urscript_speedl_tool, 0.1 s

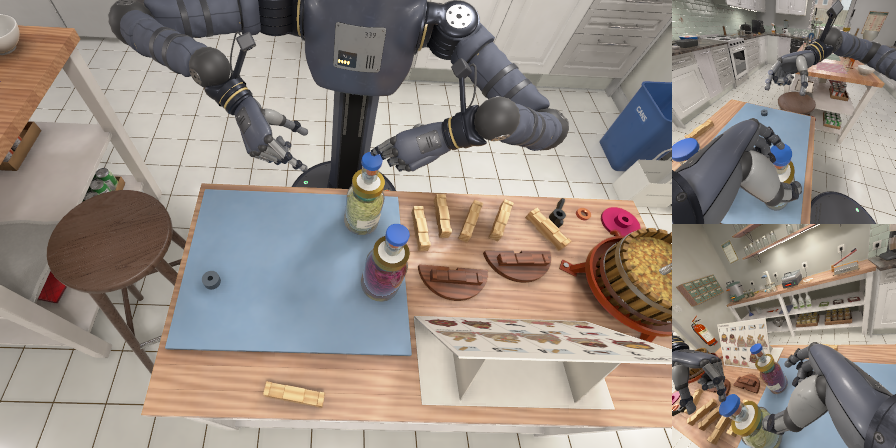R -44 548 512, 82 57 3, 3 0 -100, 54, tips 15 -1 124, 15 94 126, 6 43 74, -10 41 66, -21 39 59. L 137 580 558, -33 77 55, 86 0 51, 36, tips 15 -12 124, 13 -82 126, 6 -43 74, -10 -40 66, -22 -39 60. Base. Camera 874, 4 85 53, 100 -4 0

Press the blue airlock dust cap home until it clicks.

speedl(in_tool([0.000, 0.000, 0.000, 0.00, 0.00, 0.00]), a=5) # right
rq_move(111) # right
set_thumb([0.000, 0.000, 0.000]) # right
set_index([0.000, 0.000, 0.000]) # right
set_middle([0.000, 0.000, 0.000]) # right
set_ring([0.000, 0.000, 0.000]) # right
set_little([0.000, 0.000, 0.000]) # right
speedl(in_tool([0.002, -0.001, -0.004, 0.00, 0.00, 0.00]), a=5) # left
rq_move(160) # left
set_thumb([0.000, 0.000, 0.000]) # left
set_index([0.000, 0.000, 0.000]) # left
set_middle([0.000, 0.000, 0.000]) # left
set_ring([0.000, 0.000, 0.000]) # left
set_little([0.000, 0.000, 0.000]) # left
set_base([0.000, 0.000, 0.00])
